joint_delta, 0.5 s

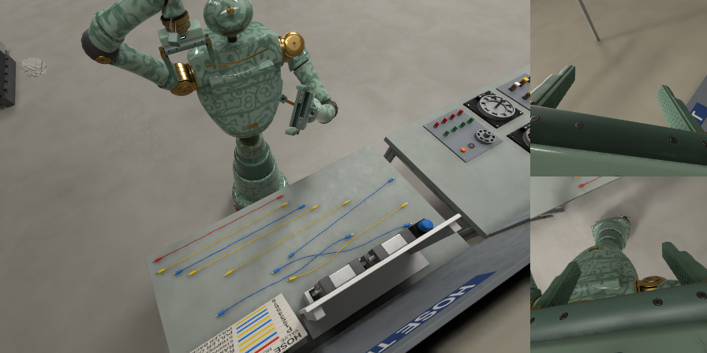R joints 161 37 -101 96 -92 146 -173, 264 -176 668, 7 1 -100, -1 -100 -1, 110. L joints 49 18 -34 114 -21 -14 -17, 511 43 635, 53 -51 67, 49 -46 -74, 110. Torso joints 469. Base. Camera 954 -178 1132, -49 12 -86, 35 93 -6

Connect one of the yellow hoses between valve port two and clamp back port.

R499500501501500499502500 L308471472540645140973500
